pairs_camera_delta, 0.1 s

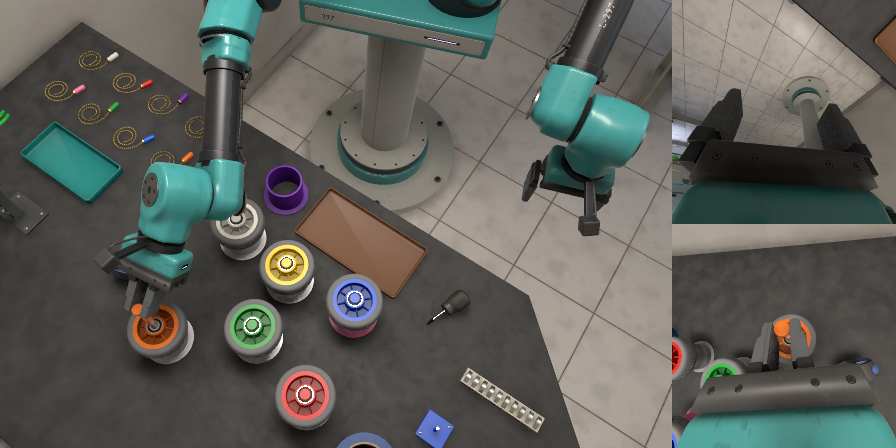R -300 124 879, -34 90 26, -90 -39 18, 17. L 374 -47 946, -1 43 90, -96 -24 10, 94. Camera 1032, 1 -42 -91

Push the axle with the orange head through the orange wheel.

R: position x=+0 y=+1 z=+3 grip=-6 | L: position x=+0 y=+0 z=+0
